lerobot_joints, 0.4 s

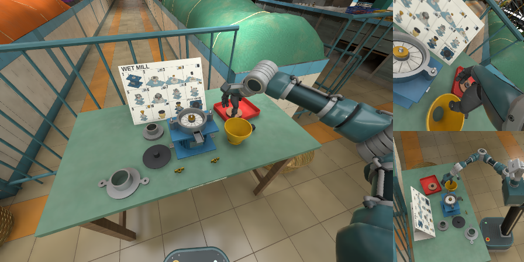R joints 85 54 -80 99 68 -65 35, 615 -180 170, 0 0 -100, 97 24 0, 54, tips 15 12 124, 24 81 125, 7 81 125, -10 40 66, -21 39 59. Torso joints 609. Base. Head -3 47. Camera 133 -9 569, 67 -4 -74, -6 -100 0
{"j1.pos": 85.1, "j2.pos": 53.8, "j3.pos": -80.4, "j4.pos": 99.4, "j5.pos": 67.7, "j6.pos": -64.8, "j7.pos": 34.7, "grip.pos": 57, "thumb_x.pos": 14.6, "thumb_y.pos": 11.9, "thumb_z.pos": 124.4, "index_x.pos": 24.0, "index_y.pos": 81.0, "index_z.pos": 125.4, "middle_x.pos": 6.5, "middle_y.pos": 81.4, "middle_z.pos": 125.0, "ring_x.pos": -9.5, "ring_y.pos": 40.1, "ring_z.pos": 65.7, "little_x.pos": -21.5, "little_y.pos": 38.9, "little_z.pos": 59.5, "t1.pos": 608.8, "forward.pos": 0.0, "left.pos": 0.0, "turn_left.pos": 0.0, "pan.pos": -3.5, "tilt.pos": 47.4}

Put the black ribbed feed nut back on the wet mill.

{"j1.pos": 79.4, "j2.pos": 60.2, "j3.pos": -78.9, "j4.pos": 90.3, "j5.pos": 73.3, "j6.pos": -56.4, "j7.pos": 18.8, "grip.pos": 57, "thumb_x.pos": 14.7, "thumb_y.pos": 11.7, "thumb_z.pos": 124.9, "index_x.pos": 23.9, "index_y.pos": 80.6, "index_z.pos": 125.2, "middle_x.pos": 6.5, "middle_y.pos": 81.2, "middle_z.pos": 124.9, "ring_x.pos": -9.6, "ring_y.pos": 40.0, "ring_z.pos": 65.1, "little_x.pos": -21.4, "little_y.pos": 38.7, "little_z.pos": 59.7, "t1.pos": 608.9, "forward.pos": -0.2, "left.pos": 0.1, "turn_left.pos": 0.0, "pan.pos": -3.5, "tilt.pos": 47.4}
